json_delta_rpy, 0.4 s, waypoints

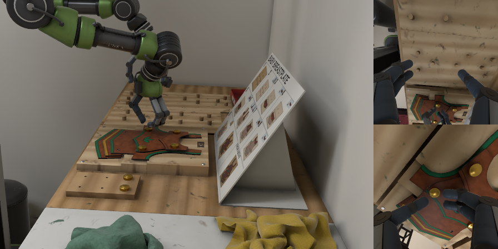R 430 -70 26, 1 0 -100, 72 -69 1, 24, tips 0 -21 129, 12 20 131, -12 20 131. L 419 166 104, -1 -1 -100, 100 -8 -1, 89, tips 0 53 145, 12 -52 147, -12 -53 146. Base. Camera 465 -1261 453, 6 94 -33, 100 -5 4

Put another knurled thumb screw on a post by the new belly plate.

{"right": {"position": {"x": -12.1, "y": -96.1, "z": 6.4}, "rotation": {"roll": -3.8, "pitch": -4.1, "yaw": 47.1}, "thumb": {"thumb_x": 0.0, "thumb_y": 0.6, "thumb_z": 0.1}, "index": {"index_x": 0.0, "index_y": 0.6, "index_z": -0.1}, "middle": {"middle_x": 0.0, "middle_y": 0.1, "middle_z": -0.1}}, "left": {"position": {"x": 0.3, "y": 0.3, "z": -0.1}, "rotation": {"roll": 0.1, "pitch": 0.0, "yaw": 0.0}, "grip": 0.71, "thumb": {"thumb_x": 0.0, "thumb_y": -0.3, "thumb_z": 0.0}, "index": {"index_x": 0.0, "index_y": -0.8, "index_z": -0.1}, "middle": {"middle_x": 0.0, "middle_y": 0.3, "middle_z": 0.0}}}
